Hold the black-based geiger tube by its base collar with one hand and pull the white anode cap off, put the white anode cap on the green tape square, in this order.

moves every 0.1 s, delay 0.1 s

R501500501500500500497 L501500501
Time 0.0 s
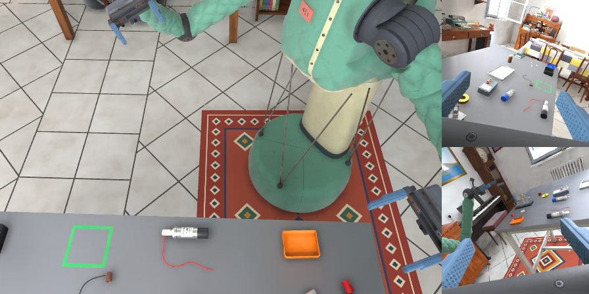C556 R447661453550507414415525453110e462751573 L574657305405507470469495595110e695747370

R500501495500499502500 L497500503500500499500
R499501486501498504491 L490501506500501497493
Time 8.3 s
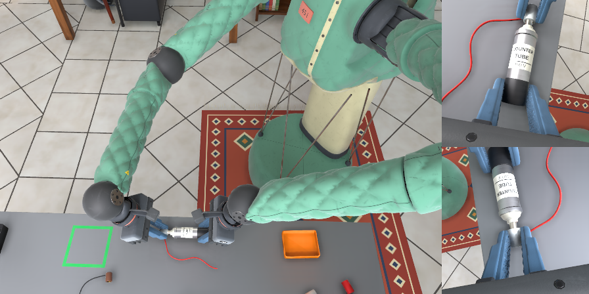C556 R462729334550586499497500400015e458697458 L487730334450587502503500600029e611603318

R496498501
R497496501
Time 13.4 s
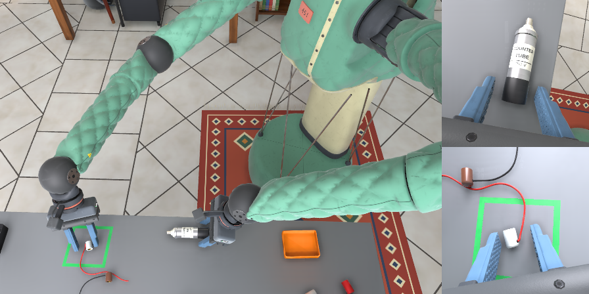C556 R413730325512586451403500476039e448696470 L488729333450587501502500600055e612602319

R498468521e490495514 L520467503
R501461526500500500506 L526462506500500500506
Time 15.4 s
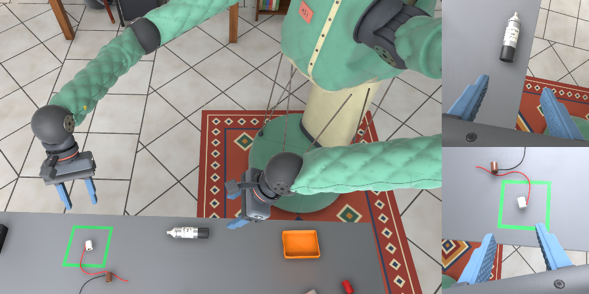C556 R414706343512586451403500476051e437693488 L505704338450587501502500600067e642596323

hold
hold
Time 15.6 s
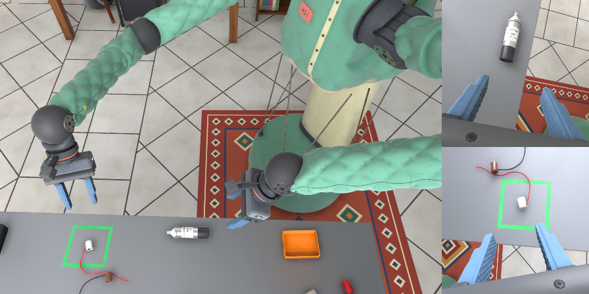C556 R414706343512586451403500476051e437693488 L505704338450587501502500600067e642596323

done
